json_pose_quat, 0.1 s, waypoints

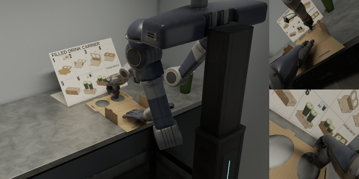R 668 -51 847, 6 0 -100, 100 -1 6, 6, tips 17 32 108, 18 62 108, 6 43 76, -10 40 66, -21 39 60. L 351 3 821, 24 -4 -97, -97 0 -24, 27, tips 56 -104 74, 27 -143 97, 5 -149 107, -18 -141 102, -40 -123 86. Base. Camera -811 948 1727, 71 -56 -42, -62 -79 -1
{"right": {"position": [0.668, -0.051, 0.847], "rotation": [0.021, 0.711, 0.703, 0.023], "gripper": 0.006, "thumb": [0.017, 0.032, 0.108], "index": [0.018, 0.062, 0.108], "middle": [0.006, 0.043, 0.076], "ring": [-0.010, 0.040, 0.066], "little": [-0.021, 0.039, 0.060]}, "left": {"position": [0.351, 0.003, 0.821], "rotation": [0.073, -0.699, 0.704, -0.101], "gripper": 0.027, "thumb": [0.056, -0.104, 0.074], "index": [0.027, -0.143, 0.097], "middle": [0.005, -0.149, 0.107], "ring": [-0.018, -0.141, 0.102], "little": [-0.040, -0.123, 0.086]}, "base": [0.000, 0.000, 0.000]}

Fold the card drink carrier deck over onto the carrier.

{"right": {"position": [0.668, -0.051, 0.845], "rotation": [0.021, 0.711, 0.702, 0.025], "thumb": [0.017, 0.032, 0.107], "middle": [0.006, 0.044, 0.078], "little": [-0.021, 0.039, 0.059]}, "left": {"position": [0.349, 0.004, 0.817], "rotation": [0.065, -0.701, 0.705, -0.092], "gripper": 0.012, "thumb": [0.056, -0.104, 0.075], "index": [0.026, -0.143, 0.097], "middle": [0.004, -0.141, 0.114], "ring": [-0.018, -0.143, 0.099], "little": [-0.040, -0.123, 0.085]}}
